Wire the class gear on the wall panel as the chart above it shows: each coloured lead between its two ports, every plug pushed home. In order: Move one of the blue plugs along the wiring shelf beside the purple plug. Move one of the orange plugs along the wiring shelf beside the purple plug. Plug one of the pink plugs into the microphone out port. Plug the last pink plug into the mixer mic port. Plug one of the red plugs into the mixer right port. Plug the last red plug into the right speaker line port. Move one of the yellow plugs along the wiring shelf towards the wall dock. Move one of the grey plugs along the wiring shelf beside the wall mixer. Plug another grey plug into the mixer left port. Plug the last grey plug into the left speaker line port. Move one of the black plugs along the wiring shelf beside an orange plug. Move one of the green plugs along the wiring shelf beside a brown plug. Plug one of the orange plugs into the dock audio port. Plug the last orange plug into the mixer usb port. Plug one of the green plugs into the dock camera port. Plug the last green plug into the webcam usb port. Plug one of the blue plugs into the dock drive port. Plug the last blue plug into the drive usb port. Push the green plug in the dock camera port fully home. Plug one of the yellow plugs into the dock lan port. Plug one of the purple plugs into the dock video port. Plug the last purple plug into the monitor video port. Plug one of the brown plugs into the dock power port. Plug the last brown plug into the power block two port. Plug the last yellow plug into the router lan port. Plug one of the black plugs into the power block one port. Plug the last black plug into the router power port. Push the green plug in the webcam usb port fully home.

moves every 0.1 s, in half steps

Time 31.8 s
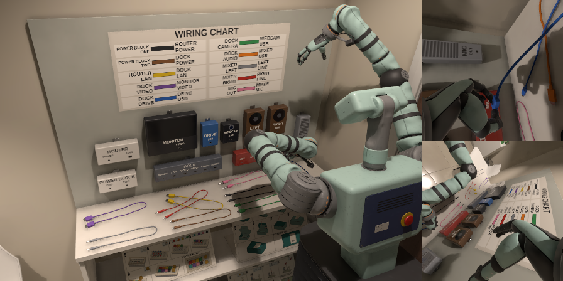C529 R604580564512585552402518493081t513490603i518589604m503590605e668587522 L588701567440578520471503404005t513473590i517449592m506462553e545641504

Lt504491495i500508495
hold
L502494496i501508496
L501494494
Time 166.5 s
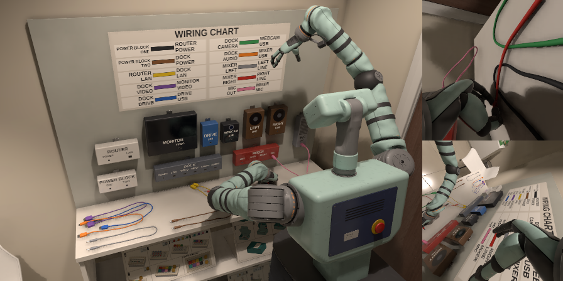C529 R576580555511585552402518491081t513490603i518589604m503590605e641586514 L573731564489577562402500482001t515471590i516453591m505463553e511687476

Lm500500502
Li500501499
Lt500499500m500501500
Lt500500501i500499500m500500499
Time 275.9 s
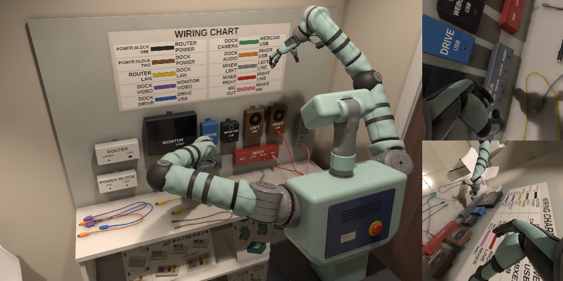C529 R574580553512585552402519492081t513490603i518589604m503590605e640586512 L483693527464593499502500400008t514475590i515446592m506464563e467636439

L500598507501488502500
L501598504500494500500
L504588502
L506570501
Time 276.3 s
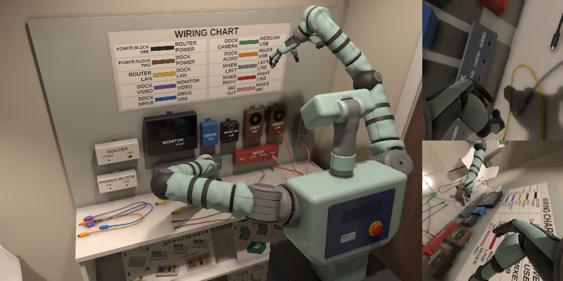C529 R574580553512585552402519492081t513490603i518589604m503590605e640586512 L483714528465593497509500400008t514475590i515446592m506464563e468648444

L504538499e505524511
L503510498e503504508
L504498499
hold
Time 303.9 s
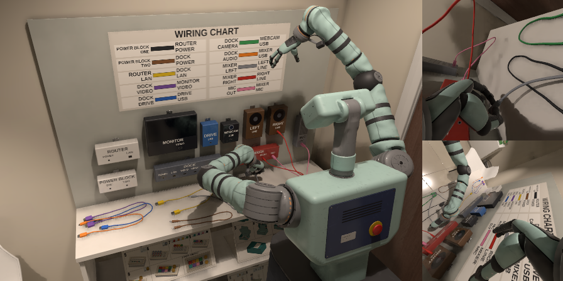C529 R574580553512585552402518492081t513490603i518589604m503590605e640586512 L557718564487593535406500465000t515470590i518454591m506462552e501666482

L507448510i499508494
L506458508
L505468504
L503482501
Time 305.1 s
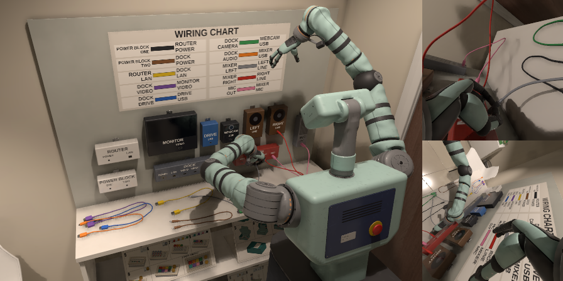C529 R574580553512585552402518492081t513490603i518589604m503590605e640586512 L557710569488593534406500466000t515470590i516454591m506462552e504662485

L500496500
hold
hold
L501500497
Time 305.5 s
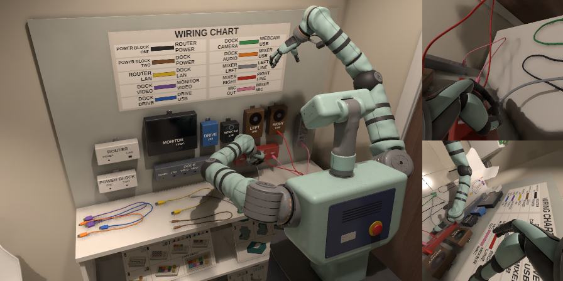C529 R574580553512585552402518492081t513490603i518589604m503590605e640586512 L557710569488593534406500466000t515470590i516454591m506462552e504662485

L499502498
hold
L499498496
hold
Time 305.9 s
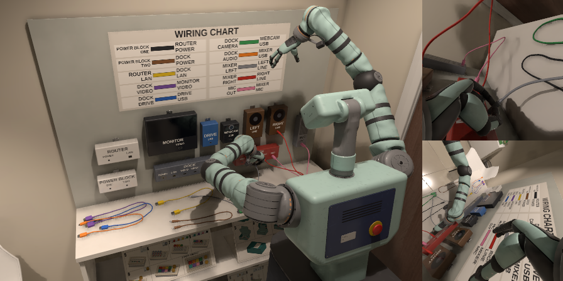C529 R574580553512585552402518492081t513490603i518589604m503590605e640586512 L557711569488593534406500466000t515470590i516454591m506462552e504662485

hold
hold
L500496500
hold
L500496500
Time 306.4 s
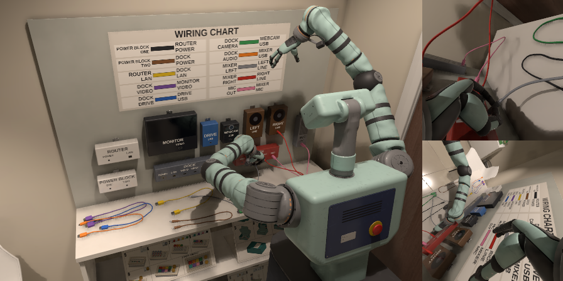C529 R574580553512585552402518492081t513490603i518589604m503590605e640586512 L557711570488593534406500466000t515470590i516454591m506462552e505662485

L498496501
L498494501
L500494500
hold
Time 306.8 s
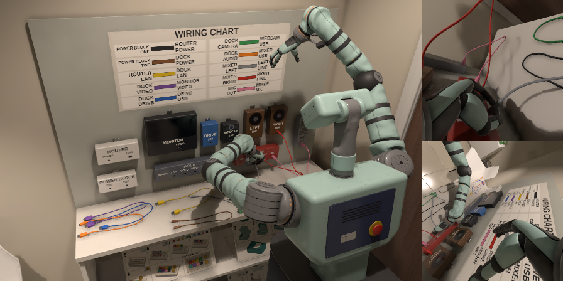C529 R574580553512585552402518492081t513490603i518589604m503590605e640586512 L556710570488593534406500466000t515470590i516454591m506462552e505662485

Lt501493497m500500501
hold
Lt501491496i502510493
Lt501492497i502509494
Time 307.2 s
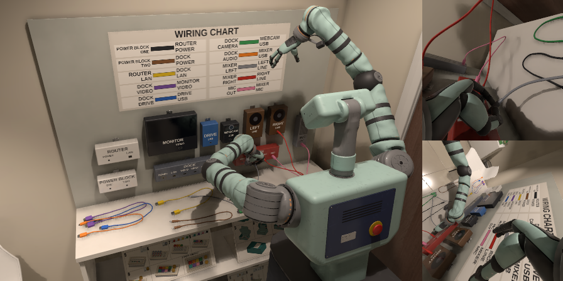C529 R574580553512585552402518492081t513490603i518589604m503590605e640586512 L556710570488593534406500466000t515470590i516454591m506462553e505662485

Lt501493497
Lt501492496i502509493
Lt501490495i503511492
hold
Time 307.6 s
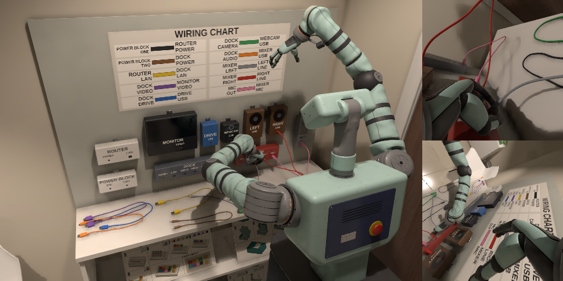C529 R574580553512585552402518492081t513490603i518589604m503590605e640586512 L556710570488593534406500466000t515470590i516454591m506462553e505662485

Lt500494498i502508495
Li502508494
hold
hold
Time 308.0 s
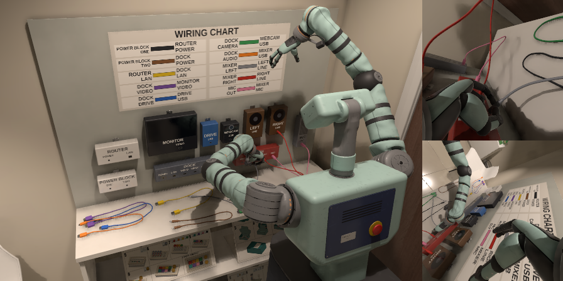C529 R574580553512585552402518492081t513490603i518589604m503590605e640586512 L556710570488593534406500465000t515470590i518454591m506462553e505662485

hold
hold
L502498499498500501500
hold
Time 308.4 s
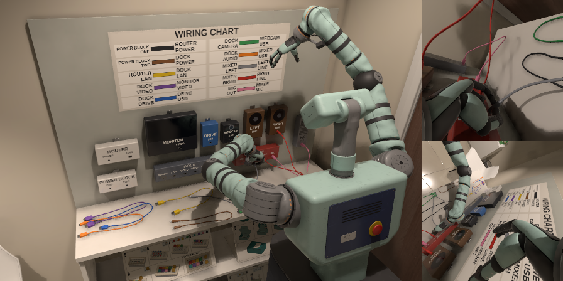C529 R574580553512585552402518492081t513490603i518589604m503590605e640586512 L556710570487593534406500465000t515471590i518454591m506462553e505662485

hold
Lt501491496i499509494
L503494498
L505492497t501492496
L502490496503498501500t501492497i499508494
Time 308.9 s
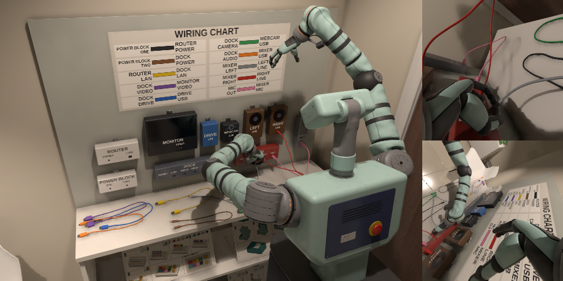C529 R574580553512585552402518492081t513490603i518589604m503590605e640586512 L556710570487593534406500465000t515471590i518454591m506462553e505662485

L501490497
L502490499t501493497i499507495
L502490499t501494497e503492505
L502490499t501495498i498506496
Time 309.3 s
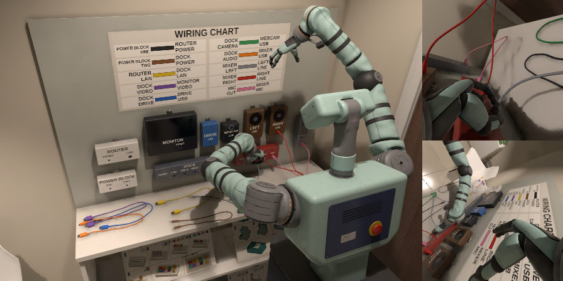C529 R574580553512585552402518492081t513490603i518589604m503590605e640586512 L557709570487593535407500465000t516471591i519454591m506462553e504660485

L501492497t500496499i498504497
L501492497t500497499i498503498
L501494497501500502500i499502498
Li500502499m500501501
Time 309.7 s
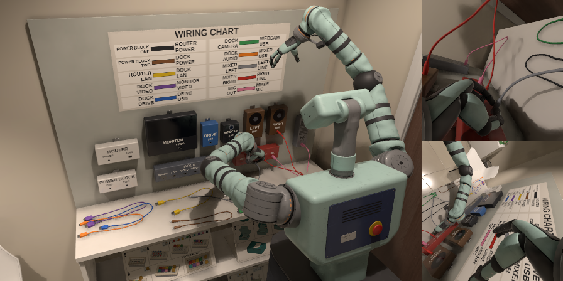C529 R574580553512585552402518492081t513490603i518589604m503590605e640586512 L557708570486593535406500465001t516471591i516454591m506462553e504660485

Lt499497498m500501502
hold
Lm500500502
hold
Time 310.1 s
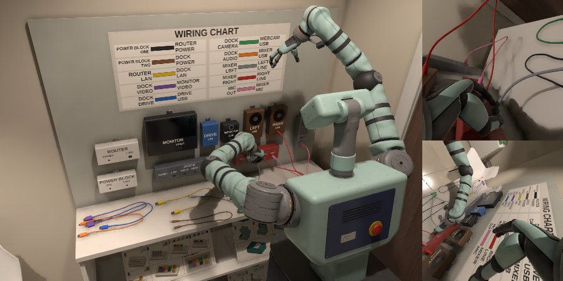C529 R574580553512585552402518492081t513490603i518589604m503590605e640586512 L556708570486593535406499465001t516471591i516453591m506463555e504660485

hold
Lt500495498i501505498
L502494499500498500500t500492496i501507496
Lt500491496i501508496m500500498
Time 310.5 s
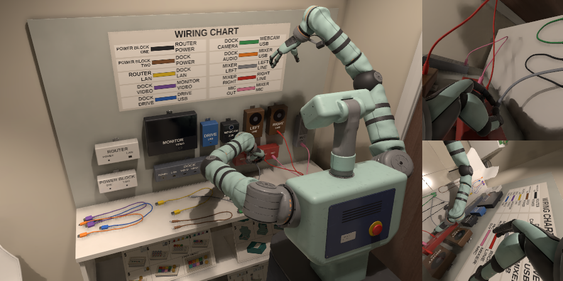C529 R574580553512585552402518492081t513490603i518589604m503590605e640586512 L557707570486593535407499464001t516471591i516454591m506462556e504659486

Li501508495
L502494499t501489495i502510494
Lt501487493i503512493m500500499
L499496498t501485491i503513491
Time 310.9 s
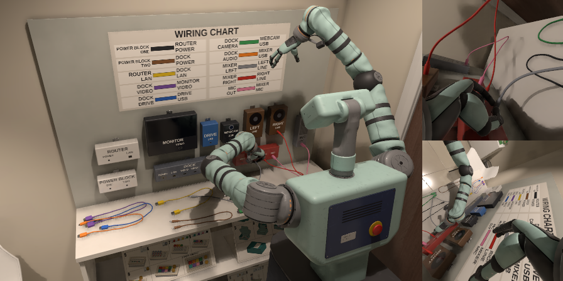C529 R574580553512585552402518492081t513490603i518589604m503590605e640586512 L557707570486593535407499464001t516471591i516454591m506462554e504659486

Lt500486493i502511493m500500499
L497498499t501485491i503513491
L500500500t501483490i503514490
Lt501481488i503516488
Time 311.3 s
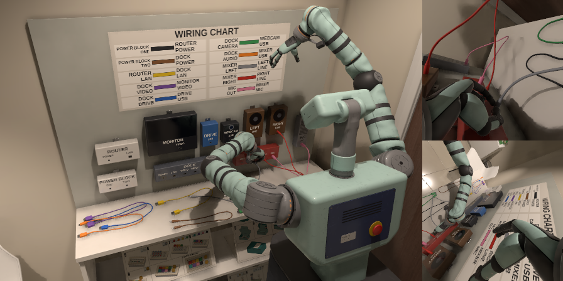C529 R574580553512585552402518492081t513490603i518589604m503590605e640586512 L557707570486593535407499464000t516471591i516454591m506462553e504659486

L503496501
L501494502
L498494501t501480487
L497496499
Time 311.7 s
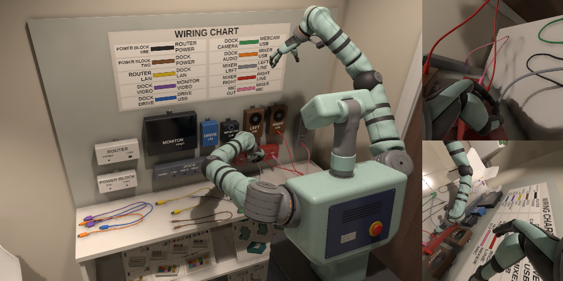C529 R574580553512585552402518492081t513490603i518589604m503590605e639586512 L557707571486593535407499464000t516471591i516454591m506462553e505659486

L497498499
hold
hold
hold
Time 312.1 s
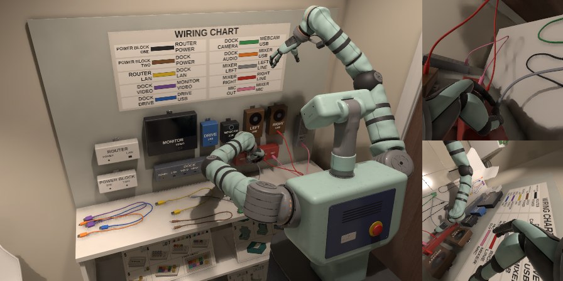C529 R574580553512585552402518492081t513490603i518589604m503590605e639586512 L557707571486593535407499464000t516471592i516454591m506462553e505659486

hold
hold
hold
L500496500
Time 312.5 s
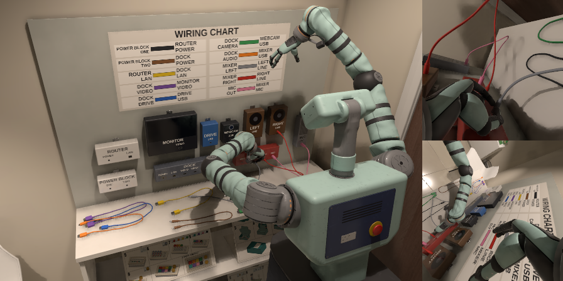C529 R574580553512585552402518492081t513490603i518589604m503590605e639586512 L557707571486593535407499464000t516471592i516454591m506462553e505659486

hold
L502496499
hold
L502494499
L499494498
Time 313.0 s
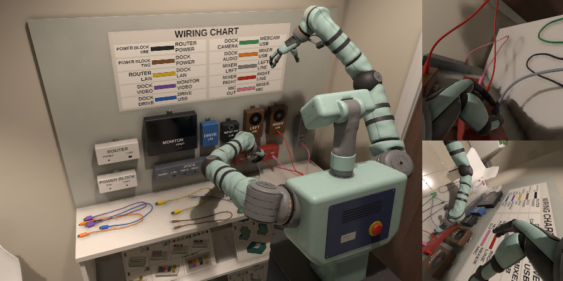C529 R574580553512585552402518492081t513490603i518589604m503590605e639586512 L557707571486593535407499464000t516471592i516454591m506462553e505659486

L499496498
L500498500
L500500500
L501498502
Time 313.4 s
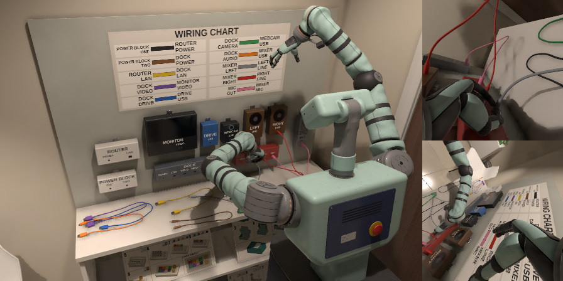C529 R574580553512585552402518492081t513490603i518589604m503590605e640586512 L557707571486593535407499464000t516471592i516454591m506462553e505659486

hold
L501494502
hold
L498494501t500480485i503516489
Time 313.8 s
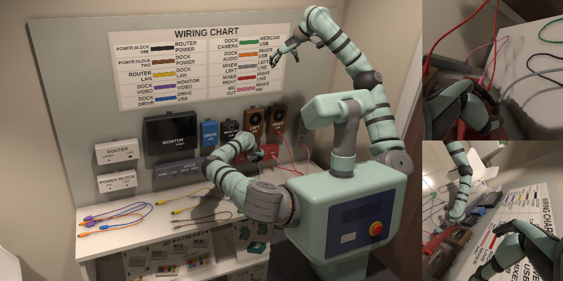C529 R574580553512585552402518492081t513490603i518589604m503590605e639586512 L557707571486593535407499464000t516471592i516454591m506462553e505659486

L497496502
L498498501
hold
L502496499
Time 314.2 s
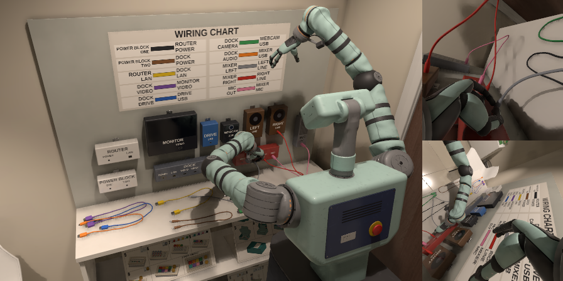C529 R574580553512585552402518492081t513490603i518589604m503590605e640586512 L556707571486593535407499464000t516471592i516454591m506462553e505659486

hold
hold
Lt500485491i502512493
L502498496t500495497i501504498
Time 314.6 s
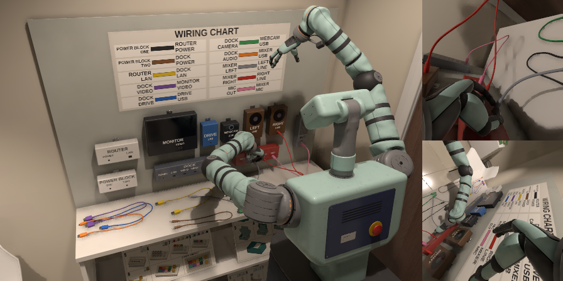C529 R574580553512585552402518492081t513490603i518589604m503590605e640586512 L556707571486593535407499464000t516471592i516454591m506462553e505659486

Lt500501500i500499500
Lt500502500
L503498491t500503500i499498500
L503498483t500503500i499497500
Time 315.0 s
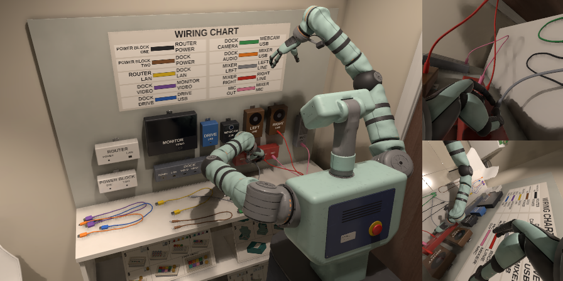C529 R574580553512585552402518492081t513490603i518589604m503590605e640586512 L556707571486593535407499464003t516473592i516453591m506462553e504660486

L504500481t501504500i500495500
L502502482499502498500t500502500i500496500m500501503
L503502483t499500499m500500505
L503500483i499498500m500500506
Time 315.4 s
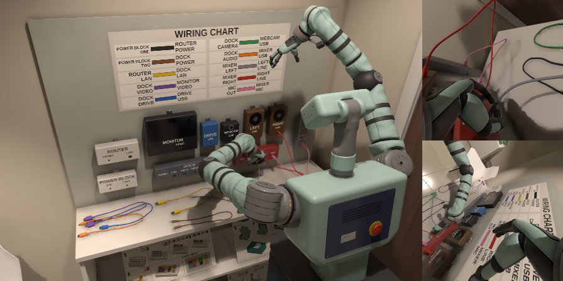C529 R574580553512585552402518492081t513490603i518589604m503590605e640586512 L557708567487593535406500465007t516475591i516449591m506463555e502660484

L504498488m500500505
Lm499500505
Lt500499500
hold
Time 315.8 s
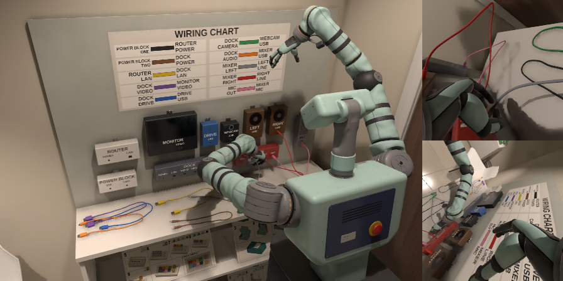C529 R574580553512585552402518492081t513490603i518589604m503590605e640586512 L557708566487593534406500465007t515474591i515447591m505463561e501660484

Lm500500501
L500498500501502502500
L501500502
L503500501
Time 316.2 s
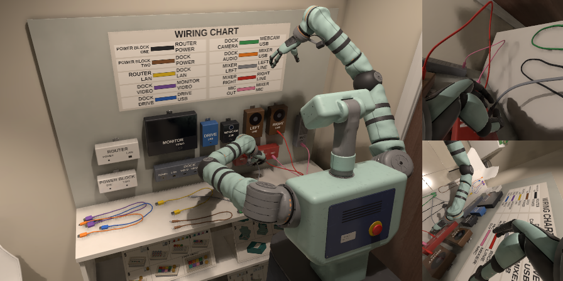C529 R574580553512585552402518492081t513490603i518589604m503590605e640586512 L557709566487593535406499465006t515474591i515447591m505463562e502660484

L502498499502500499500
hold
hold
Lt499499500i500502500
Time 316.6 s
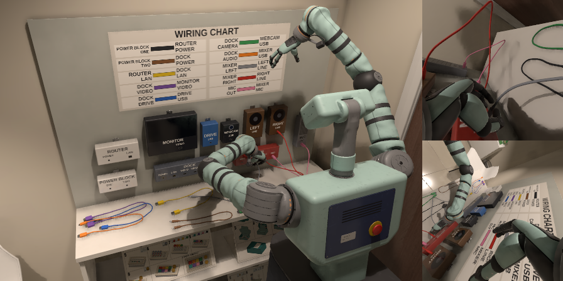C529 R574580553512585552402518492081t513490603i518589604m503590605e640586512 L557709567487593535406500465006t515474591i515447591m505463562e502661484

Lt499496500i500504501
hold
Lt500496500i500505500
Li501506500
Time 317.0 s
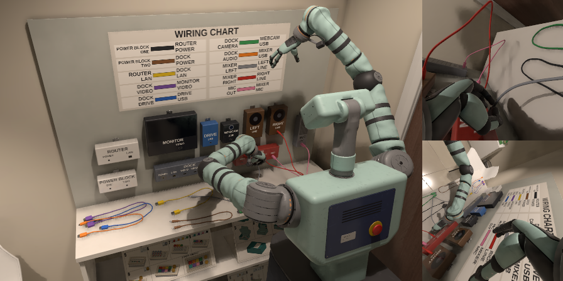C529 R574580553512585552402518492081t513490603i518589604m503590605e640586512 L557709567487593535406500465001t514470591i515451592m505463562e502661484

Lt500497500
Lt500497500i501505499
Lt501494497i501507496m500500499
Lt502487492i503513491m500500497
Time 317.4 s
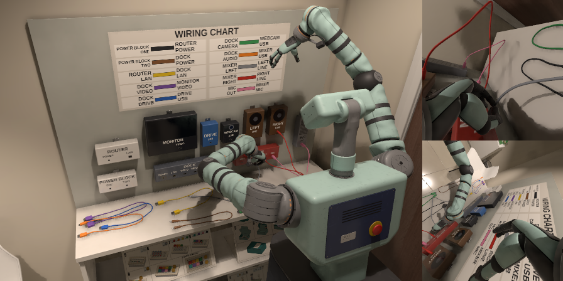C529 R574580553512585552402518492081t513490603i518589604m503590605e640586512 L557709567487593535406500465000t515469591i516455592m505463561e502661484

Lt503481487i504518486
Lm500500497
Lm500500497
hold
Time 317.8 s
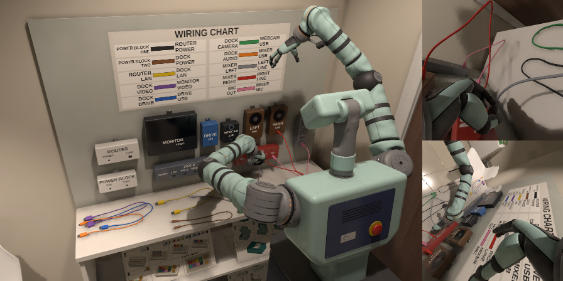C529 R574580553512585552402518492081t513490603i518589604m503590605e640586512 L557709567487593535406500465000t515468590i516456591m505463558e502661484

Lm500500497
hold
hold
L501494497m500500498
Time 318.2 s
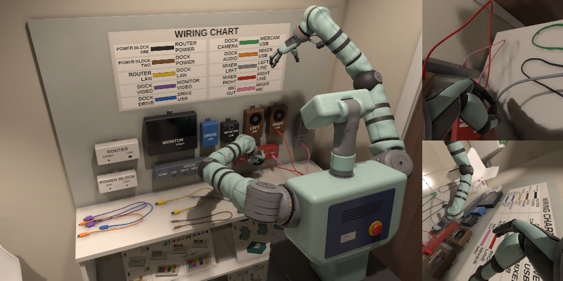C529 R574580553512585552402518492081t513490603i518589604m503590605e640586512 L557709567487593535406500465000t515467590i516456591m505463555e502661484

L501492497
L500492500
L498494504m500499498
L496496505
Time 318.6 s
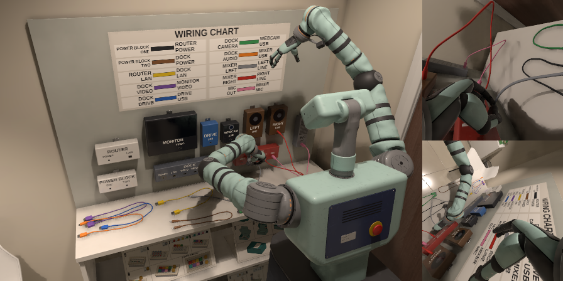C529 R574580553512585552402518492081t513490603i518589604m503590605e640586512 L557708567487593536406500466000t515467589i516456591m505463553e502660484

L496496508
L494498509
L494498512
L493498515
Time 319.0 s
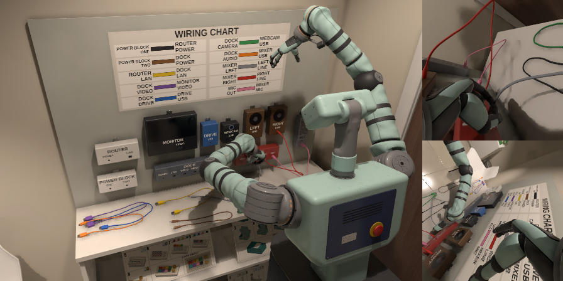C529 R574580553512585552402518492081t513490603i518589604m503590605e639586512 L557708568487593536406500466000t516468589i516456591m505462552e503661484

L491498516
L489498515
hold
hold
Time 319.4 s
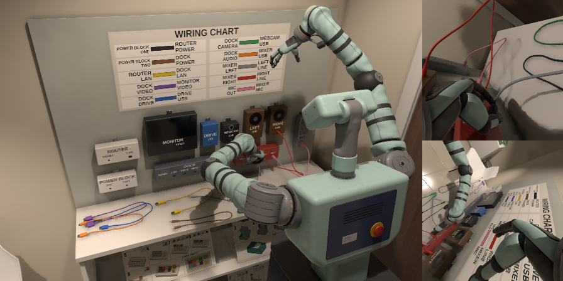C529 R574580553512585552402518492081t513490603i518589604m503590605e639586512 L557708569487592536406500466000t516468589i516456591m505462552e504661485

hold
hold
L499496498t501484491i503516490m500500501
L502498492t500490494i501509494m500501503
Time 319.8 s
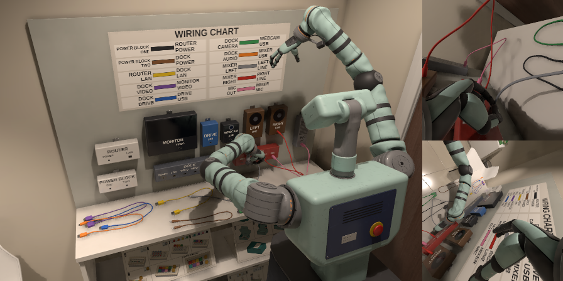C529 R574580553512585552402518492081t513490603i518589604m503590605e639586512 L557708569487592536406500466000t516468589i516456591m505462552e503661485

L503498493t499500499i499498499m500501507
L503494493t499506501i499492501m500499507
L505482489t499507501i498491500m500501506
L507470485t499507501i498492500m500500504
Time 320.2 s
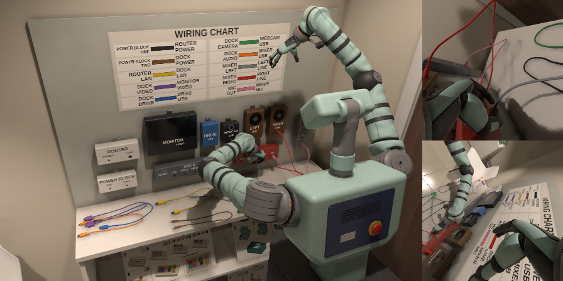C529 R574580553512585552402519492081t513490603i518589604m503590605e640586512 L557706568487593536406500465005t515473590i515448591m505463560e502660484

L507460478t500503501i499497500
L510450472e482466495
L514434461
L518422451501498502500i500501500
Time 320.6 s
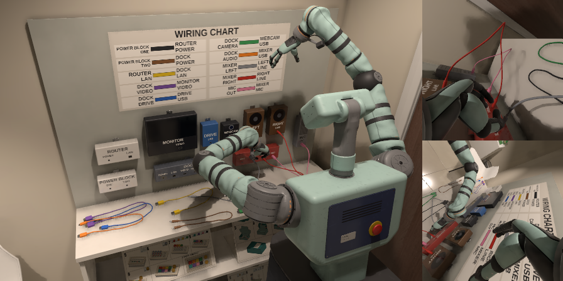C529 R574580554512585552402518492081t513490603i518589604m503590605e640586512 L560694561487592536406500465008t515475591i515446592m505463562e498652483

L519412453504490502500
L517404461507484503500
L515400465509480506500
L513400469509476506500
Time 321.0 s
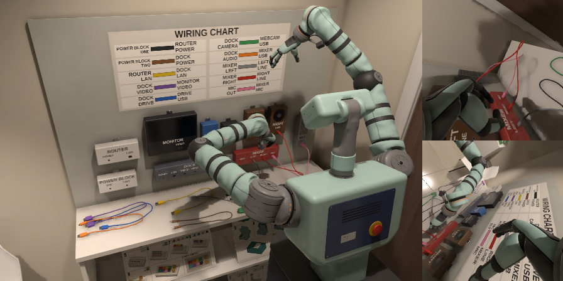C529 R574580553512585552402518492081t513490603i518589604m503590605e640586512 L563674552479589540412500453007t515475591i515447591m505463562e494638481

L514400471509476506500
L513406474509478506500
L508442483
L503480493501496502500
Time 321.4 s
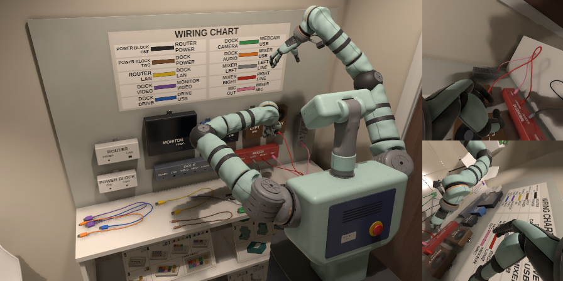C529 R574580553512585552402518492081t513490603i518589604m503590605e640586512 L565658548471586541418500442007t515475591i515447591m505463562e496624479

L501496497
hold
L492498496500498500500i500499500
L457496483499488498500
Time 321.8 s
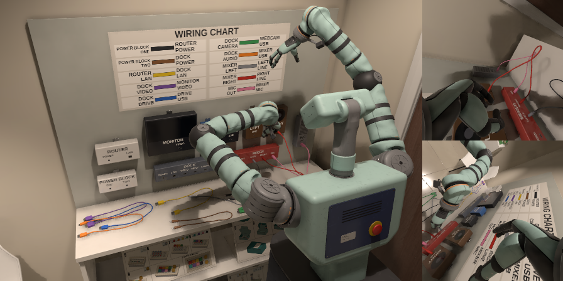C529 R574580554512585552402518492081t513490603i518589604m503590605e639586512 L563658548470587540420500440008t515475591i515446592m505463562e495624479

L421496470497480495500
L402496463495474493500
L396498465497472495500t500501500
L397498467497472495500
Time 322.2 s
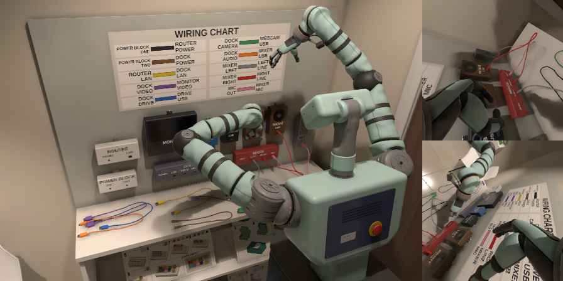C529 R574580553512585552402518492081t513490603i518589604m503590605e640586512 L541658541467589532433502426008t515475591i515446592m505463562e483623467

L399498465497474495500
L399496465495474496500
L399496465495472496500
L399496465495472496500
